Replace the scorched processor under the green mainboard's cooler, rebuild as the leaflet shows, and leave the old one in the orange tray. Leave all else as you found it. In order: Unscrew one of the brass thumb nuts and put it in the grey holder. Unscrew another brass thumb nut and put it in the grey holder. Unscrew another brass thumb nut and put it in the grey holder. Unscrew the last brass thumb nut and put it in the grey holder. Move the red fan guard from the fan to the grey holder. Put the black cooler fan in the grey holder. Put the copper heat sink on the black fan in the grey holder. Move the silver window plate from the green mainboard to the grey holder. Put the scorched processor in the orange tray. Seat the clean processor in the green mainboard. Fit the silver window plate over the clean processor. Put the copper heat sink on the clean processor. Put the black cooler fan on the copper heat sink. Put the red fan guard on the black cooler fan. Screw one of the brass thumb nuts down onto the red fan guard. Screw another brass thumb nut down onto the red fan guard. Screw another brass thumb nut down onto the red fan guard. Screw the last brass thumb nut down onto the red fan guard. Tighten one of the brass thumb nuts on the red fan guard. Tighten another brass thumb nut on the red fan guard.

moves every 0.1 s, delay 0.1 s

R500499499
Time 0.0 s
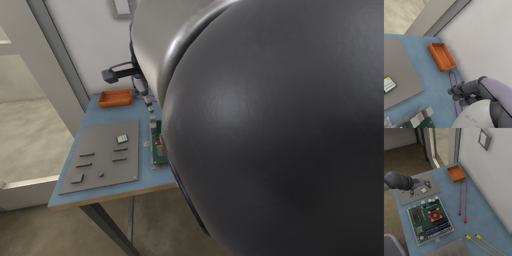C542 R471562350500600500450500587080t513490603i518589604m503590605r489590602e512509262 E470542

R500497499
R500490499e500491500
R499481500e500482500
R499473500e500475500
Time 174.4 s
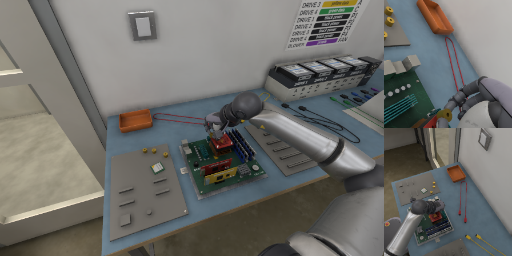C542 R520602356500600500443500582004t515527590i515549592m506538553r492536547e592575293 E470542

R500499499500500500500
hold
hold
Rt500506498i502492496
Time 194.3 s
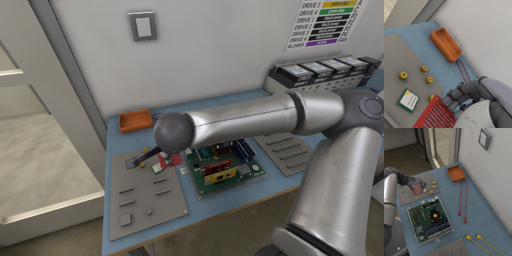C542 R483593325501600500469500595045t513511604i518567605m503569605r490563602e568542306 E470542

R444502466
R445505466
R447510467e436489500
R460524475e447499503
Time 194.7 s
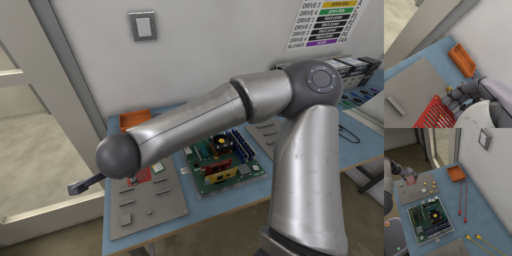C542 R463594313501600500469500595045t513511604i518567605m503569605r490563602e545531307 E470542

R475537485
R490540494
R497534497
R499523499500499501500
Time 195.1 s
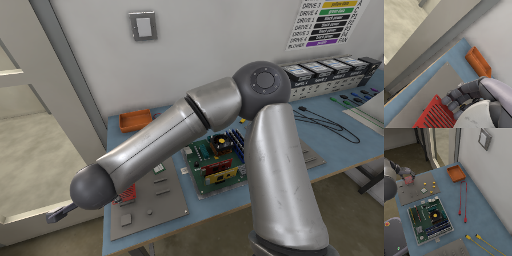C542 R455606308501600500469500595045t513511604i518567605m503569605r490563602e528532309 E470542

R500515499
hold
R500503499
hold
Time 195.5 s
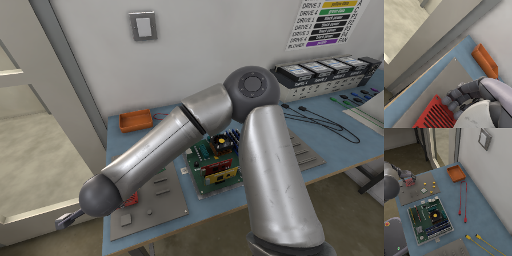C542 R455611308500600500468500595045t513511604i518567605m503569605r490563602e526534310 E470542

hold
R500499499i500492499
R500498500t500509500i500496500m500497500r500503500
R500496500t500499501i500505501m500504500r500510501
R499492500t500490500i500512500m500510500r500516500
R500485499t500487500i500513500m500511500r500514499
